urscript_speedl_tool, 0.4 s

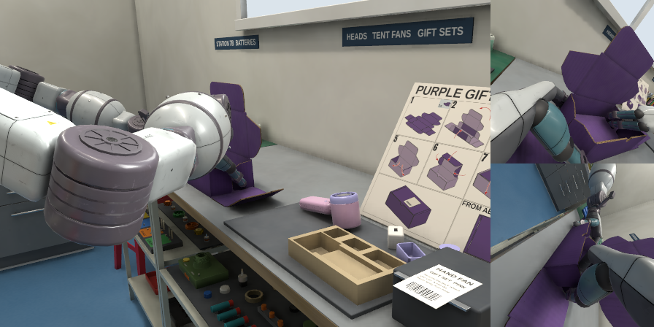R -39 336 1096, 52 81 27, -47 0 88, 2, tips 21 45 154, 30 69 154, 6 66 154. L -150 339 1269, 39 47 -79, -90 4 -43, 119, tips 24 18 150, 30 -130 153, 7 -124 155. Base. Camera 368, -1 26 97, 100 6 0

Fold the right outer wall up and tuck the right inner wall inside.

speedl(in_tool([-0.093, -0.036, -0.156, -0.01, 0.52, -0.04]), a=5) # right
rq_move(198) # right
set_thumb([0.000, -0.030, -0.003]) # right
set_index([0.000, 0.032, 0.002]) # right
set_middle([0.000, 0.033, 0.002]) # right
speedl(in_tool([0.000, 0.000, 0.000, 0.00, 0.00, 0.00]), a=5) # left
rq_move(21) # left
set_thumb([0.000, 0.000, 0.000]) # left
set_index([0.000, 0.000, 0.000]) # left
set_middle([0.000, 0.000, 0.000]) # left
set_base([0.000, 0.000, 0.000])
